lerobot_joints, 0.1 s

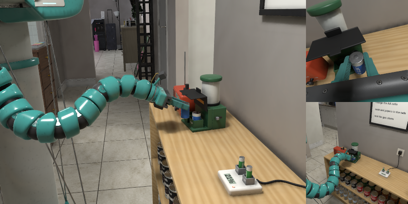R joints -77 7 27 27 15 -23 -138, 512 380 107, 65 64 -42, 70 -71 0, 31. Torso joints 555. Camera 1093 -517 464, -61 74 -30, 78 63 -3
{"j1.pos": -77.0, "j2.pos": 6.9, "j3.pos": 26.6, "j4.pos": 26.5, "j5.pos": 14.5, "j6.pos": -23.5, "j7.pos": -137.7, "grip.pos": 29, "t1.pos": 555.3}

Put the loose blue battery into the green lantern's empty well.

{"j1.pos": -82.5, "j2.pos": 7.7, "j3.pos": 26.0, "j4.pos": 25.1, "j5.pos": 13.7, "j6.pos": -22.7, "j7.pos": -139.6, "grip.pos": 20, "t1.pos": 555.3}
